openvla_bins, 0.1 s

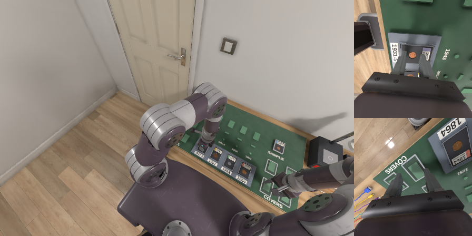R 485 350 691, 0 55 83, -52 -71 47, 57. L 163 174 845, 0 56 83, 64 -64 43, 34. Base. Head 31 56. Camera 1650, 0 -56 -83

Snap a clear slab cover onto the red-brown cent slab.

129 128 131 128 123 121 154 128 126 125 128 128 128 93 128 128 128 128 128
